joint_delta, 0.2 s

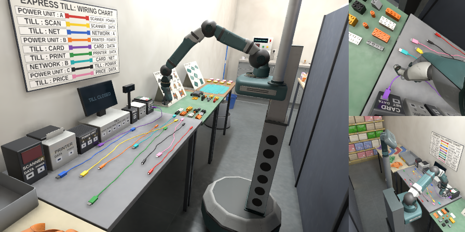R joints -16 58 85 37 -148, 621 130 889, 59 -16 -79, -76 22 -61, 0, tips 54 53 113, 21 45 119, 5 36 70. Torso joints 752. Base. Camera -40 1382 1343, 38 -85 -36, -90 -43 5

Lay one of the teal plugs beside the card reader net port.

R487496513491657500i500499500m500500500 B500500500
